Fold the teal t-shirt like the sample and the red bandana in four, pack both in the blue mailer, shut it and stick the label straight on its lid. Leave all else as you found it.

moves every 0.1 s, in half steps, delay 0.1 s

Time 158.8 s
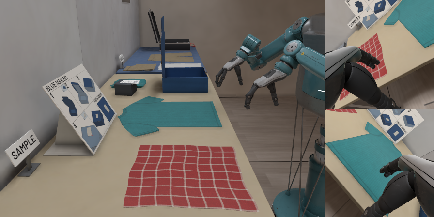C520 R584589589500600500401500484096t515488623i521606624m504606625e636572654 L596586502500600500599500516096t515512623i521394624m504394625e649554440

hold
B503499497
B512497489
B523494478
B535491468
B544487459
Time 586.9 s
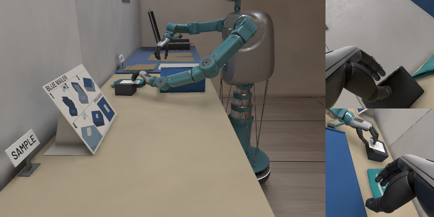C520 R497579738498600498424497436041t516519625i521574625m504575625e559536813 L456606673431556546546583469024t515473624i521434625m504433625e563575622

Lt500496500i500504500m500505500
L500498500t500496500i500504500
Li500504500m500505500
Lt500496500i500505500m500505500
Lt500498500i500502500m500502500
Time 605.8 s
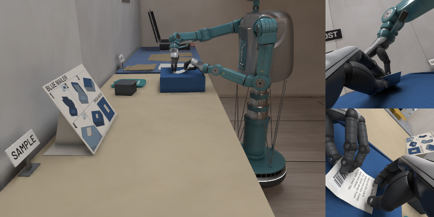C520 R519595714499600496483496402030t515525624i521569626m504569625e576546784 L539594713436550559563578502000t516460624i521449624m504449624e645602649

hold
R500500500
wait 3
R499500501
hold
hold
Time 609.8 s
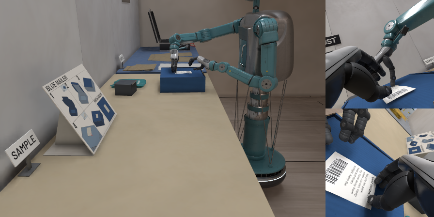C520 R519597713499600497482496402028t516526624i521569626m504569625e576547783 L549589704439553558561579492025t515473624i521433625m504433625e648601632

L498482449489508503500t500502500i500498500m500498500
Rt497496500 L498484449487508502500t500507500i500493500m500493500
L496484451487508502500t500502500i500498500m500498500
Rt497495500 L496486451490508502500t500507500i500493500m500493500
Rt497495501 L495488452490508502500t500502500i500498500m500499500
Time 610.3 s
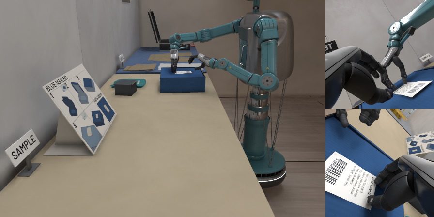C520 R519597713499600497482496402029t515526624i521569626m504569625e576547783 L548584691442558557558579479039t515480624i521426625m504426625e642594611

L493490451490508502500t500507500i500493500m500494500
L492490449490506502500t500502500i500499500m500499500
Rt497495501 L490490448492506503500t500507500i500494500m500493500
L489490450492508503500t500502500i500499500m500498500
L488492448490508502500t500507500i500493500m500493500
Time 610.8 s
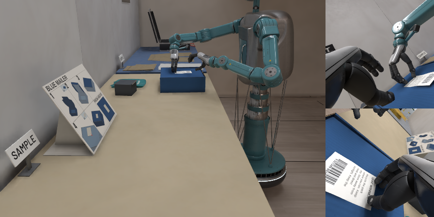C520 R519597713499600496482496402029t515525624i521569626m504569625e576547783 L547581678444562555555578469050t515486624i521420625m504421625e638580593

Rt497494501 L487494445490506502500t500502500i500498500m500499500
L486494444490506502500t500507500i500493500m500494500
L485494446490506502500t500502500i500499500m500498500
L485494448492506503500t500507500i500493500m500493500
L487496455493504502500t500502500i500498500m500498500
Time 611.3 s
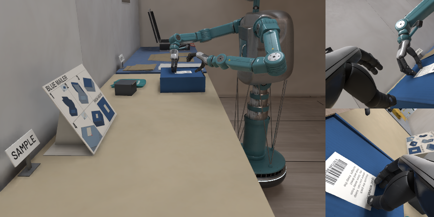C520 R519597713499600496482496402030t515525624i521569626m504569625e576547783 L544579663446565553551576459064t515493624i521413626m504414625e635561580

L490498467494504500500t500507500i500493500m500493500
L492498476
Rt496494501 L494500486497502500500t500505500
hold
Rt496493501
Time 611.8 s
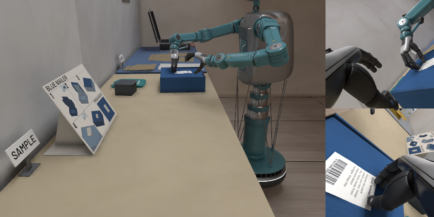C520 R519597713499600496482496402030t515525624i521569626m504569625e576547783 L542578655447567552548574454078t515500624i521406626m504406625e634551576

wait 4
Rt497493500 L497502503
hold
hold
L497500500
hold
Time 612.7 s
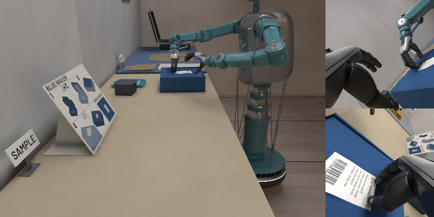C520 R519597713499600496482496402030t515524624i521569626m504569625e576547783 L542578655447567552548574453080t515501624i521406626m504406625e633551576

hold
R497512506
R495512506
hold
R495512506t496493501
R495512506
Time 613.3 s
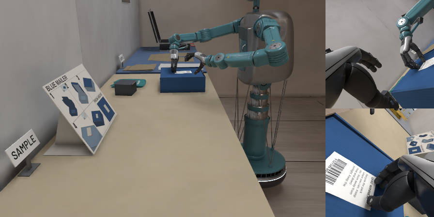C520 R519597713500600496482496402030t516524624i521569626m504569625e576547783 L542578655447567552548574453080t515501624i521406626m504406625e633551576

R492512506
Rt495494501
R495512506t494494501
R495512506t494495501
R493510505
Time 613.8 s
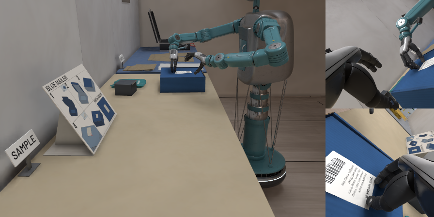C520 R518596713500600497482496402032t516523625i521569626m504569625e576547782 L542578655447567552548574453080t515501624i521406626m504406625e633551576

Rt493496500
R496512504
hold
Rt494498500
hold
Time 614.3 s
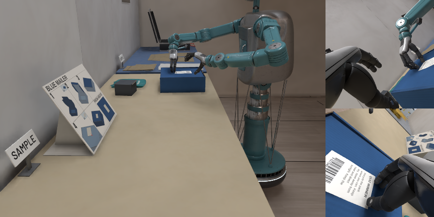C520 R517596713500600497482497402033t515522625i521569626m504569625e575547781 L542578655447567552548574453080t515501624i521406626m504406625e633551576

Rt495499500
R499510504
R502504504503496500500t495500500
R507498504506492500500
R516498503506490500500
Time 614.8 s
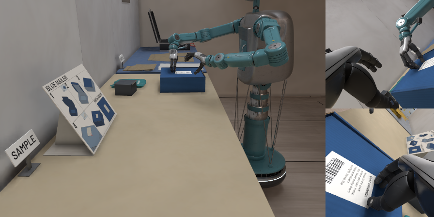C520 R517596714500600498483498401032t513523625i521569626m504569625e575547781 L542578655447567552548574453080t515501624i521406626m504406625e633551576

R521498500506490500500t502501500
R518506501506494500500t504502500
R513512501503496500500t505502499
R509510502
Rt502501500
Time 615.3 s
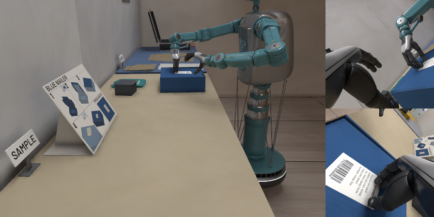C520 R521597714499600502490502401031t513524625i521569626m504569625e576546783 L542578655447567552548574453080t515501624i521406626m504406625e633551576

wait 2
R501510501i501501500
hold
R501512501
hold
R501512501
hold
R501514501i500502500
Rm499500501
R501512501
Rt500500499m500501501
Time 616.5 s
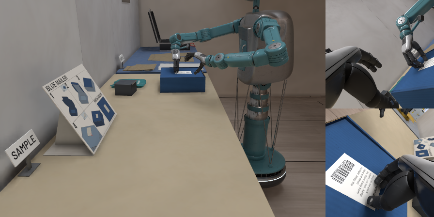C520 R522597714499600501490501401030t515524625i521569625m504569625e576547783 L542578655447567552548574453080t515501624i521406626m504406625e633551576

hold
Ri500502501
Rm500502502
Rt500500501
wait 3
R509506502m500503502
R517500502504500498500
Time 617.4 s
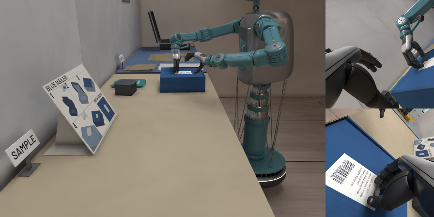C520 R522597714499600501490501401029t515524625i521569625m504568625e576547783 L542578655447567552548574453080t515501624i521406626m504406625e633551576

R524498500
R527496500503502497500i500499500
R527500500m501501500
R527502500501500499500m500499499
R525508499
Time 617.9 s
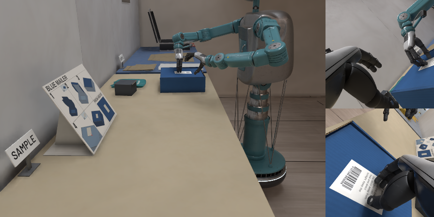C520 R528596714500600503489503401031t515524625i521570626m504571627e577547787 L542578655447567552548574453080t515501624i521406626m504406625e633551576

R520512499m500499499
R511512499
hold
hold
hold
Rm500501500
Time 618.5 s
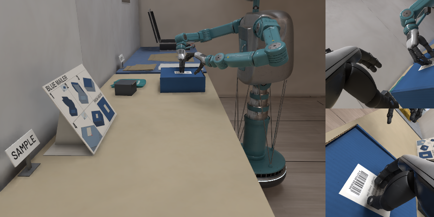C520 R532597714500600503489503401030t515524625i521569625m504569625e578548790 L542578655447567552548574453080t515501624i521406626m504406625e633551576

R503512503
Ri501500500
R503514503
hold
hold
Rm500501501
Ri500501500
hold
Rm500502501
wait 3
R509504502m500502502
R517498502
R523494502503500497500
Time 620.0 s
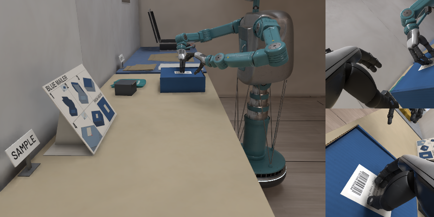C520 R533597714500600503489503401030t515524625i521569625m504569625e578548791 L542578655447567552548574453080t515501624i521406626m504406625e633551576

R527494500
R527498500m500500499
R528504499m500499499
R524510500
R518512501
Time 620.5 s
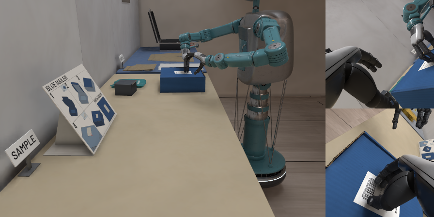C520 R540597714501600504489504401031t515524625i521570625m504570626e580548794 L542578655447567552548574453080t515501624i521406626m504406625e633551576

R511508499
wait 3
R501508501
R501510501i500500501
hold
R501512501
Rm500502501
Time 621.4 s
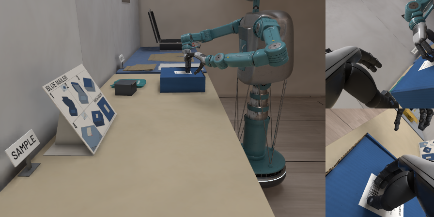C520 R541597714501600503489503401029t515524625i521568626m504568625e581549796 L542578655447567552548574453080t515501624i521406626m504406625e633551576

Ri500501500
hold
Rm501503501
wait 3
Ri501502501m500504502
hold
hold
R501512501i500502500m499504502
R503510497
R505510494
R505510488501498499500
R499508489m500506502
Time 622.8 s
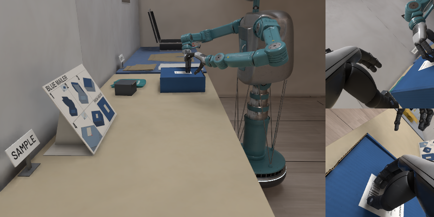C520 R542597713501600503489503401029t515524625i521569625m504568625e580549795 L542578655447567552548574453080t515501624i521406626m504406625e633551576

R490508493i501503500
R480508498m500507502
R474508498m500507502
R473508500m500507502
R475508501i499500501
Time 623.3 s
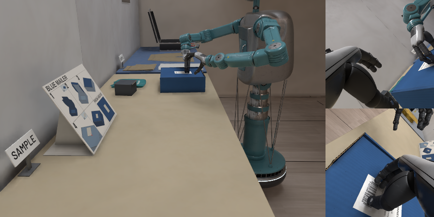C520 R539597712501600503490503401031t515524625i522571625m504569625e579549792 L542578655447567552548574453080t515501624i521406626m504406625e633551576

R473510503
R473510503m499506503
R473510503i499500500
R472510501
R472510501m499504502
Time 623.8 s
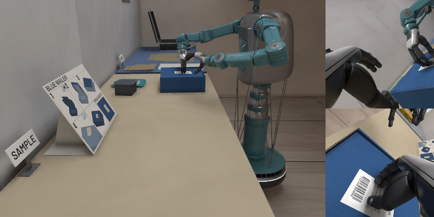C520 R533597711501600502490503400031t515524625i521570626m504571625e578549789 L542578655447567552548574453080t515501624i521406626m504406625e633551576

R473510503i500499500
R473510503m499504502
R473510503
R473510503
R476510503m499503503
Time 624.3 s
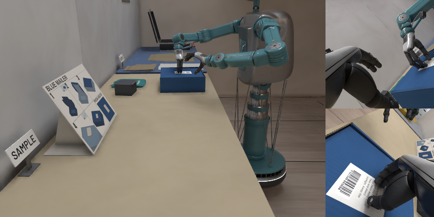C520 R527597711501600503490503400031t515524625i521569626m504570625e576548784 L542578655447567552548574453080t515501624i521406626m504406625e633551576

R482510502m499503502
R486510503
R489512503
hold
hold
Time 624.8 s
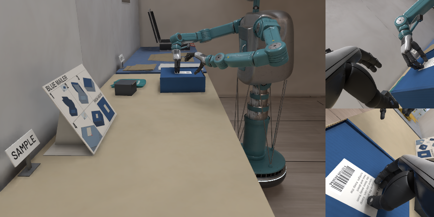C520 R523597711501600503490503401030t515524625i521569626m504569625e575548781 L542578655447567552548574453080t515501624i521406626m504406625e633551576

Rm499505502
hold
R495510506
R496510510i501500499m500505502
R495510514m500505502
R495510520503502500500
R494512527
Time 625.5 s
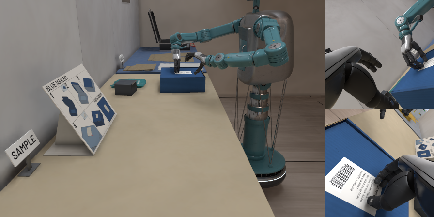C520 R523596712501600502490502401032t515524625i522569625m504573626e576548781 L542578655447567552548574453080t515501624i521406626m504406625e633551576

R493512531503502500500i499500501m499499501
R496514531m500497501
R503512527m500496500
R512512522m500495500
R520514513m500494500
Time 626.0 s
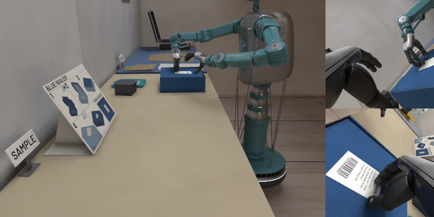C520 R523596718500600502489502401033t515524625i521569626m504574626e577548786 L542578655447567552548574453080t515501624i521406626m504406625e633551576

R527512506m500494500
R531512504
R531510504
R530510503
R530510500m501502501
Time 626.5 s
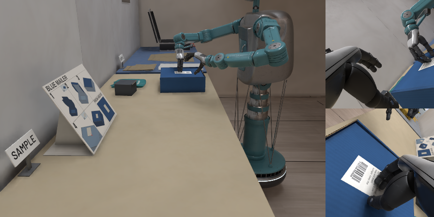C520 R529597719500600503489503401028t515524625i521569626m504566625e579549792 L542578655447567552548574453080t515501624i521406626m504406625e633551576

R531510501i501501500m501503501
R531512501m501504501
R531512501
R531510501m500504501
R531510501m500504501
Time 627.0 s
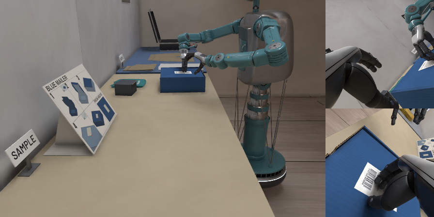C520 R537597719500600503489503401029t515524625i521569625m504567625e581551797 L542578655447567552548574453080t515501624i521406626m504406625e633551576

R529512504
R523512510i500501500m500504501
R516512518i500501500
R508510524
R503510530
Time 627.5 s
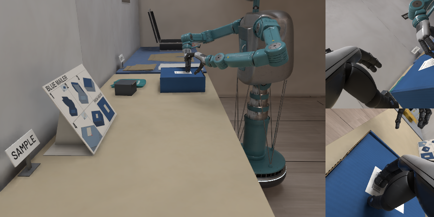C520 R542597721500600502489502401032t515524625i521570625m504572625e584551801 L542578655447567552548574453080t515501624i521406626m504406625e633551576

R500512533m500499500
R494512530i500499500m500498500
R485510519m500497500
R476510511m500497501
R471510506m500497501
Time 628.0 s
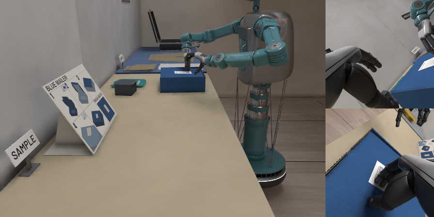C520 R541597726500600502489502401031t515524625i522569625m504571625e586551804 L542578655447567552548574453080t515501624i521406626m504406625e633551576

R469510504
R468508503
R466508504
R468508503m499503501
R469508501i499502501
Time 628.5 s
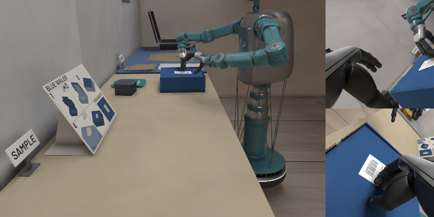C520 R533597727501600503489503401028t515524625i522568625m505567625e583551800 L542578655447567552548574453080t515501624i521406626m504406625e633551576

R467508500i499503501m499504501
R467510500
R467510500i499504501
R469510501m500504502
R473510503m500504502
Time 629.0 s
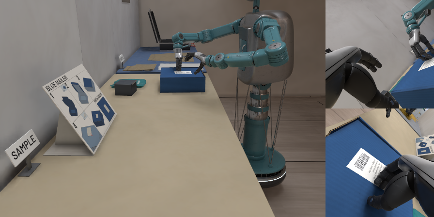C520 R526597727501600503489503401029t515524625i521568625m504568625e580550794 L542578655447567552548574453080t515501624i521406626m504406625e633551576

R479510502i500504501m500504502
R482510502
R487510502i500503500m500504501
Ri500503500m500504501
hold
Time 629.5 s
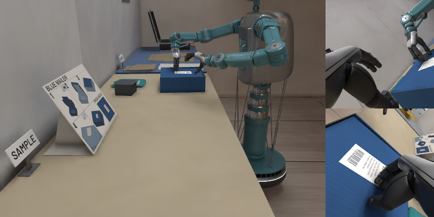C520 R522597727501600503489503401030t515524625i521570625m504569625e579549791 L542578655447567552548574453080t515501624i521406626m504406625e633551576

R496510502
Rm499504502
R496506502t500499500m499505502
R496500502
R496488504t500497500i500504500m499508502
R497474506501500501500i500502500m500507501
R500464508499502501500t500495499i500502499m500504499
R503464514494508503500t500497500i500501500m501499499
